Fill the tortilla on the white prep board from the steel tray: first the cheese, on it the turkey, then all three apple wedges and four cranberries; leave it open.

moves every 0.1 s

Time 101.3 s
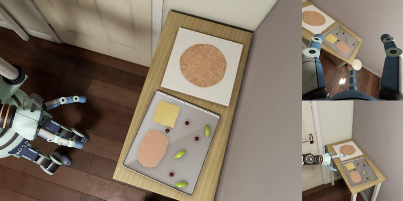C575 R448664275587549489486504401142t500418647i571541647m429541647e310615280

hold
B500501500
B500504500
B500509500
B501514500
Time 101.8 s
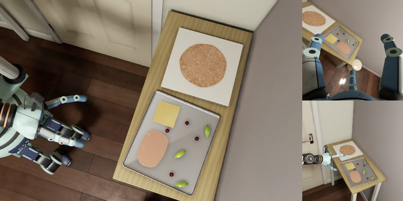C575 R449664276587549490486504401142t500418647i571541647m429541647e311615282

B501518500
B501522500
B501526500
B501529500
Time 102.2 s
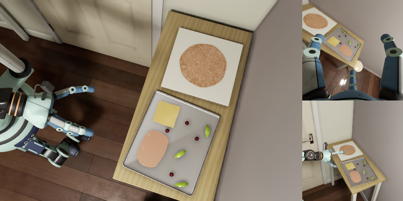C575 R455664283587549490486504401142t500418647i571541647m429541647e316615289

B501531500
B501534500
B501535500
B501537500
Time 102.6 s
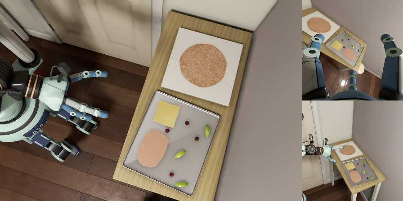C575 R464664295587549490486504401142t500418647i571541647m429541647e325615301

B501537500
B501538500
B502537500
B502536500
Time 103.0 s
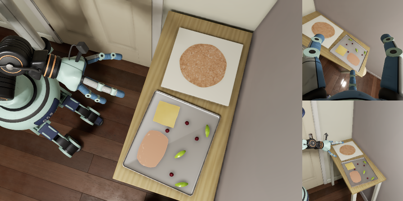C575 R473664308587549489486504401142t500418647i571541647m429541647e335615314

B501535500
B501533500
B501531500
B501528500
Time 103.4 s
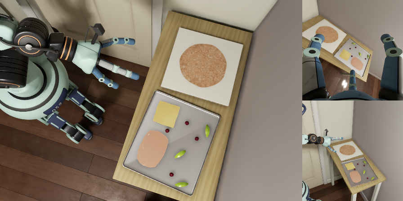C575 R482664320587549489486504401142t500418647i571541647m429541647e343615325

B501524500
B501520500
B500516500
B500512500
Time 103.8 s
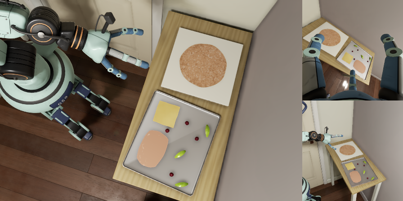C575 R488664327587549489486504401142t500418647i571541647m429541647e349615333

B500508500
hold
hold
hold
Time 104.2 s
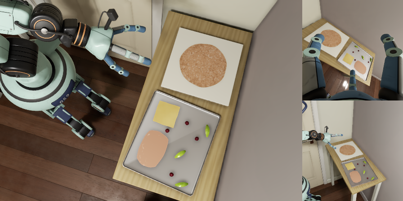C575 R489664329587549489486504401142t500418647i571541647m429541647e350615335

R501505498t500511500i491495500m509495500
R504512497499499501500t500512500i490494500m510494500
R506523493499498502500t500511500i491495500m509495500
R508533489499498502500t500507499i491495499m509495499
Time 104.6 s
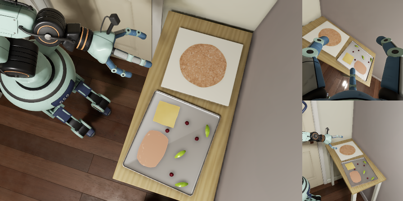C575 R490670327586550490487503401125t500430647i561535647m439535647e353613336

R511542487498497503500t500506500i491495500m509495500
R512549486497497503500t500505500i491495500m509495500
R513551484496498503500t500506500i490494500m510494500
R513550483495500503500t500507500i490494500m510494500
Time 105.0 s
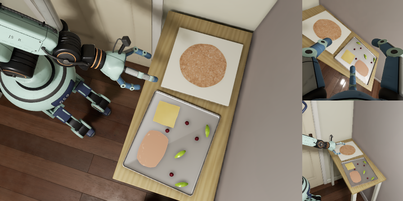C575 R496690322584553492491498400104t500437647i551529647m449529647e371610338

R512551483493501504500t500508500i490494500m510494500
R513551484492500505500t500508500i490494500m510494500
R513551484490500506500t500508500i490494500m510494500
R512550485489500507500t500508500i490494500m510494500
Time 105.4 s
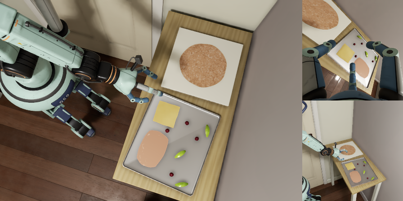C575 R502712314580557485491486401079t500447647i539522647m461522647e395610333

R511549487489500508500t500508500i491495500m509495500
R511545488489500509500t500511500i495497500m505497500
R509537490490500508500t500512500i496498500m504498500
R506528493493500507500t500508500i499499500m501499500
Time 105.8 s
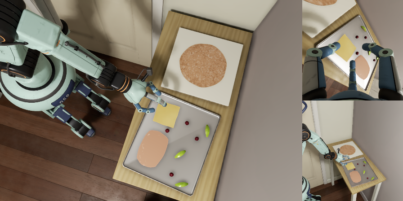C575 R506731309573563475494469405059t500459647i531518647m469518647e417617329

R504519496495500505500t500507498i488493496m512493496
R503512497497499503500t500504500i499500500m501500500
R501507499t500508498i491495497m509495497
R500502500500500501500t500501501i505503502m495503502
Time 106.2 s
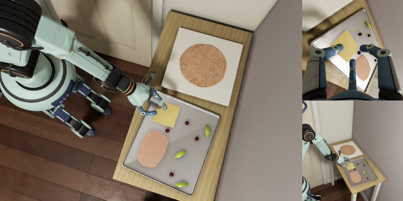C575 R508738307570566472496464407045t500466646i525515646m475515646e423620328

Ri504502501m496502501
hold
R500501500
R502503499500500501500
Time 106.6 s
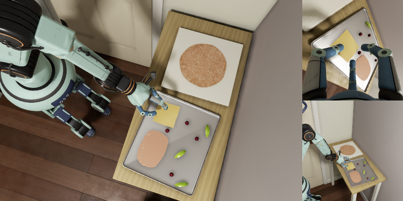C575 R508738307570566472496464407051t500466647i529516647m471516647e423620328

R505506497501500502500
R508511496502500504500
R509516496502500505500
R508518497501500504500
